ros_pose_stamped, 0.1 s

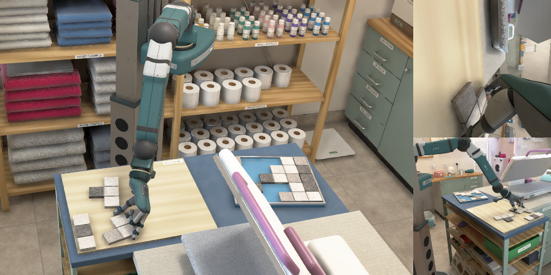R 258 -687 882, -34 -55 -76, 85 -52 0, 71, tips 15 -12 123, 15 105 124, 6 44 74. Base. Camera 908 -1768 2099, -30 77 -57, 90 42 10
pose: {position: {x: 0.2581, y: -0.6865, z: 0.8819}, orientation: {x: 0.819, y: 0.459, z: -0.302, w: 0.166}}
gripper: {position: 0.0710}
thumb: {thumb_x: 0.0146, thumb_y: -0.0117, thumb_z: 0.1231}
index: {index_x: 0.0150, index_y: 0.1050, index_z: 0.1239}
middle: {middle_x: 0.0064, middle_y: 0.0437, middle_z: 0.0738}
base: {forward: 0.0000, left: 0.0000, turn_left: 0.000}

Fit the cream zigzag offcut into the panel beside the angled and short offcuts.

pose: {position: {x: 0.2579, y: -0.6861, z: 0.8776}, orientation: {x: 0.819, y: 0.459, z: -0.302, w: 0.167}}
gripper: {position: 0.0613}
thumb: {thumb_x: 0.0146, thumb_y: -0.0036, thumb_z: 0.1251}
index: {index_x: 0.0150, index_y: 0.0969, index_z: 0.1259}
middle: {middle_x: 0.0064, middle_y: 0.0442, middle_z: 0.0730}
